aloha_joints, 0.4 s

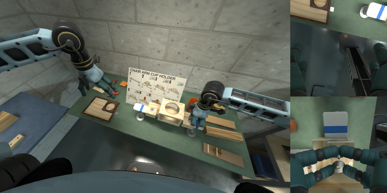R joints 82 63 -95 122 -101 86 73, 391 -239 198, -2 -8 -100, -98 22 0, 0, tips 19 -7 108, 19 7 108, -19 14 109, -19 -15 109. L joints 123 65 -107 122 -71 94 -34, 388 239 372, 0 0 -100, 0 -100 0, 112, tips 19 66 131, 19 -66 131, -19 -66 131, -19 66 131. Torso joints 863. Base. Camera 129 8 697, 62 7 -79, 11 -99 0
[2.153, 1.135, -1.867, 2.128, -1.244, 1.645, -0.601, 1.00, 0.019, 0.066, 0.131, 0.019, -0.066, 0.131, -0.019, -0.066, 0.131, -0.019, 0.066, 0.131, 1.429, 1.095, -1.660, 2.126, -1.765, 1.505, 1.272, 0.00, 0.019, -0.007, 0.108, 0.019, 0.007, 0.108, -0.019, 0.014, 0.109, -0.019, -0.015, 0.109, 0.863, 0.000, 0.000, 0.000]

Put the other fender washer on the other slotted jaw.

[2.153, 1.135, -1.868, 2.128, -1.244, 1.644, -0.601, 1.00, 0.019, 0.066, 0.131, 0.019, -0.066, 0.131, -0.019, -0.066, 0.131, -0.019, 0.066, 0.131, 1.407, 1.087, -1.673, 2.113, -1.791, 1.482, 1.273, 0.00, 0.019, -0.007, 0.107, 0.019, 0.006, 0.107, -0.019, 0.011, 0.108, -0.019, -0.012, 0.108, 0.863, 0.000, 0.000, 0.000]
